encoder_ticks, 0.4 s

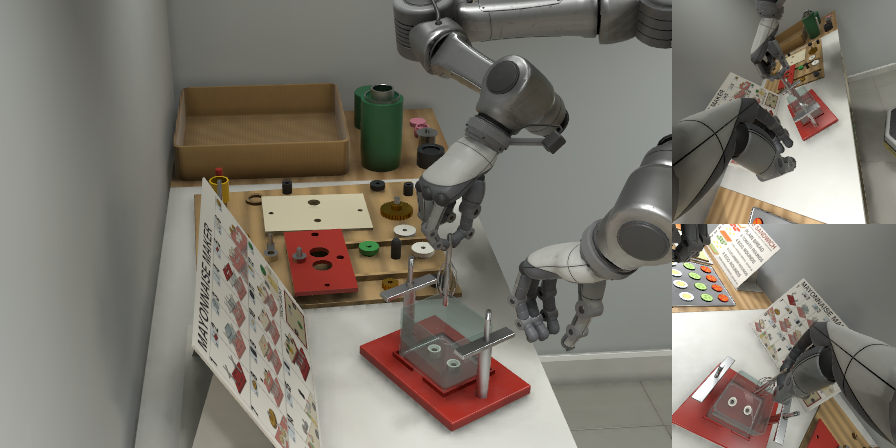R joints 68 57 -72 130 39 -84 89, 610 -137 226, 6 -1 -100, 100 2 6, 0, tips 18 42 122, 19 60 123, 7 48 68, -11 47 60. L joints 60 45 -38 99 94 -81 -29, 654 117 248, 0 0 -100, -6 100 0, 14, tips 16 -35 134, 25 -66 135, 6 -66 135, -11 -66 131. Torso joints 811. Base. Camera 1401 765 925, -49 -72 -49, -83 56 0
2817,2697,1227,3529,2494,1088,3060,0,18,42,122,19,60,123,7,48,68,-11,47,60,2735,2557,1610,3169,3113,1131,1720,14,16,-35,134,25,-66,135,6,-66,135,-11,-66,131,811,0,0,2048

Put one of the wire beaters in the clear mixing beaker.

2769,2637,1174,3491,2403,1098,3091,0,19,55,116,21,47,116,7,48,68,-11,46,61,2734,2557,1610,3170,3112,1132,1720,14,16,-36,134,25,-66,135,6,-66,135,-11,-66,131,812,0,0,2048
